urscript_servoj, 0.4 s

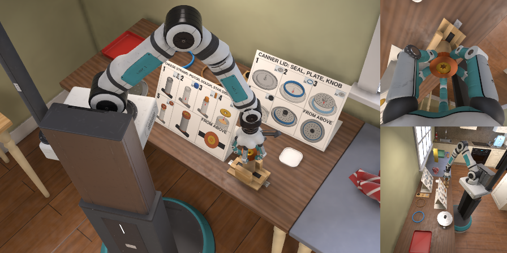R joints 75 42 116 -1 22 150, 178 -441 153, 0 0 -100, -72 70 0, 53, tips 0 -34 146, 33 -10 146, 20 28 146, -21 28 146, -33 -11 146. Torso joints 861. Base. Camera -732 -573 1483, 58 23 -78, 26 -96 -9
servoj([1.3078, 0.7333, 2.0179, -0.0092, 0.3867, 2.6135])
rq_move(169)
set_thumb([0.000, -0.034, 0.146])
set_index([0.033, -0.010, 0.146])
set_middle([0.020, 0.028, 0.146])
set_ring([-0.021, 0.028, 0.146])
set_little([-0.033, -0.011, 0.146])
set_torso([0.861])
set_base([0.000, 0.000, 0.0000])

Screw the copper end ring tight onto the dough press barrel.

servoj([1.3091, 0.7358, 2.0162, -0.0045, 0.3887, 2.8914])
rq_move(205)
set_thumb([0.000, -0.027, 0.143])
set_index([0.025, -0.008, 0.143])
set_middle([0.014, 0.021, 0.142])
set_ring([-0.015, 0.019, 0.142])
set_little([-0.023, -0.008, 0.142])
set_base([0.000, 0.000, -0.0001])
